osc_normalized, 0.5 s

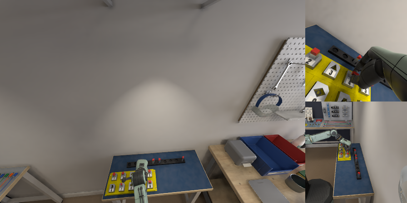R 516 52 40, 4 -1 -100, 99 -9 4, 0, tips 21 43 148, 22 67 150, 8 54 76, -14 51 67. Base. Head -5 31. Camera 120 -7 921, 85 -7 -52, -8 -100 0

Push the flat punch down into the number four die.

[0.005, -0.016, 0.107, 0.000, 0.000, 0.000, 0.97, -0.003, -0.049, 0.010, -0.002, 0.048, 0.011, 0.000, 0.000, 0.000, 0.000, 0.000, 0.000, 0.000, 0.000, 0.000, 0.000, 0.000]
